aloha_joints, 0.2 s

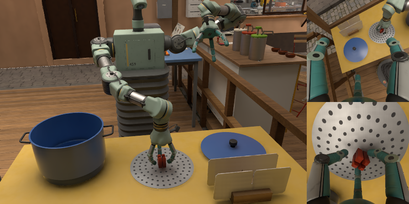R joints 76 -7 -90 42 -131 98 -161, 589 51 37, -1 -1 -100, 100 3 -1, 55, tips 0 -36 147, 31 18 147, -31 18 147. L joints 17 111 25 143 -102 83 -48, 355 320 434, 68 -7 -73, 2 -99 12, 142, tips 0 82 147, 71 -41 147, -71 -41 147. Torso joints 387. Base. Camera 1457 -51 694, -91 8 -41, 10 99 -3
[0.293, 1.931, 0.442, 2.494, -1.785, 1.455, -0.843, 1.00, 0.000, 0.082, 0.147, 0.071, -0.041, 0.147, -0.071, -0.041, 0.147, 1.325, -0.129, -1.564, 0.725, -2.283, 1.703, -2.817, 0.38, 0.000, -0.036, 0.147, 0.031, 0.018, 0.147, -0.031, 0.018, 0.147, 0.387, 0.000, 0.000, 0.000]

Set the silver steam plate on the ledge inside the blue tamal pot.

[0.293, 1.931, 0.441, 2.494, -1.785, 1.455, -0.843, 1.00, 0.000, 0.082, 0.147, 0.071, -0.041, 0.147, -0.071, -0.041, 0.147, 1.321, -0.132, -1.564, 0.720, -2.284, 1.697, -2.818, 0.39, 0.000, -0.036, 0.147, 0.031, 0.018, 0.147, -0.031, 0.018, 0.147, 0.387, 0.000, 0.000, 0.000]
